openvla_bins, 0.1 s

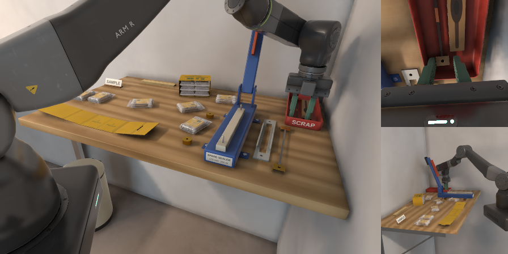R 333 -36 666, -1 88 47, 92 20 -35, 33. Base. Camera 309, 1 -88 -47

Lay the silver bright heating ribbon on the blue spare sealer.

127 114 119 128 128 128 77 128 128 128
